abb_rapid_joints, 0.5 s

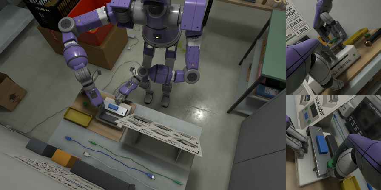R joints 108 66 -96 103 84 -41 -2, 526 -240 108, 0 -1 -100, 77 63 0, 11, tips 16 29 124, 15 65 125, 7 44 65, -10 41 57. L joints 60 14 -79 108 -22 -61 65, 446 -152 52, 45 -27 -85, -73 44 -52, 60, tips 15 -9 124, 24 -85 126, 6 -85 125, -10 -40 66. Torso joints 431. Base. Camera 887 151 1086, -43 -15 -89, -22 97 -6
T_ROB_R: MoveAbsJ [107.6,66.0,-96.1,102.9,84.4,-40.6,-1.9], vmax, fine, tool0;
T_ROB_R: g_MoveTo 10.8;
T_ROB_R: Set_thumb [15.6,28.7,124.4];
T_ROB_R: Set_index [14.9,65.0,125.1];
T_ROB_R: Set_middle [6.7,43.9,65.1];
T_ROB_R: Set_ring [-9.8,41.1,57.1];
T_ROB_L: MoveAbsJ [60.1,14.5,-79.4,108.5,-22.0,-60.7,65.2], vmax, fine, tool0;
T_ROB_L: g_MoveTo 60.4;
T_ROB_L: Set_thumb [15.1,-9.2,124.4];
T_ROB_L: Set_index [24.1,-84.7,125.5];
T_ROB_L: Set_middle [5.8,-84.6,125.4];
T_ROB_L: Set_ring [-9.8,-40.3,66.3];
Set_torso [430.8];
Set_base [0.0,0.0,0.0];

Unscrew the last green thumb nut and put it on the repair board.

T_ROB_R: MoveAbsJ [104.4,53.7,-88.8,76.1,121.4,-68.2,-76.2], vmax, fine, tool0;
T_ROB_R: g_MoveTo 0.0;
T_ROB_R: Set_thumb [15.5,38.4,122.1];
T_ROB_R: Set_index [16.9,52.0,122.1];
T_ROB_R: Set_middle [6.7,44.9,63.1];
T_ROB_R: Set_ring [-9.8,42.9,55.3];
T_ROB_L: MoveAbsJ [60.2,14.4,-79.5,107.7,-20.7,-60.8,65.0], vmax, fine, tool0;
T_ROB_L: g_MoveTo 45.7;
T_ROB_L: Set_thumb [15.2,-9.3,124.4];
T_ROB_L: Set_index [24.2,-84.5,125.5];
T_ROB_L: Set_middle [5.8,-75.5,124.4];
T_ROB_L: Set_ring [-9.7,-40.6,66.0];
